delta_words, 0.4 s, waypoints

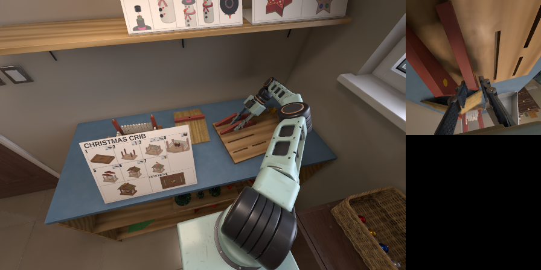R 191 705 640, -57 79 -22, 36 0 -93, 34. Base. Head -14 51. Camera 766, 0 78 63, 100 0 0

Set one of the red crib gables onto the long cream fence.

R left 5 down 12 near 2 cw 1 close 34 B500500500 E500499
